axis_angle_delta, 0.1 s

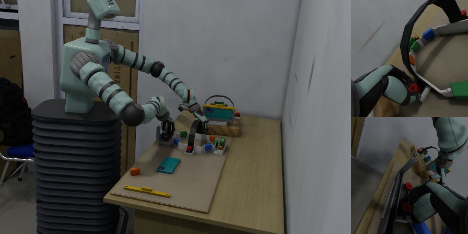R 422 -32 51, 0 -1 -100, 66 75 0, 15, tips 6 22 104, 19 49 105, 4 51 105. L 597 69 40, -1 1 -100, -87 49 1, 14, tips 17 -24 104, 17 -54 106, 3 -47 105. Base. Camera 430 -1715 685, 2 95 -30, 100 0 6

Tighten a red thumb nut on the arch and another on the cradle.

right position: 0.1 0.0 0.0; rotation: 0.02 -0.05 -1.00 10.0; gripper: 0.0; thumb: 1.2 2.4 -0.8; index: -0.2 -1.4 -0.6; middle: 0.0 -0.8 -0.3
left position: 0.0 -0.1 0.0; rotation: -0.06 -0.04 -1.00 9.5; gripper: 0.0; thumb: -0.5 -1.9 -0.6; index: 0.0 1.7 -0.6; middle: 0.1 0.5 -0.2
base: 0.0 0.0 0.0
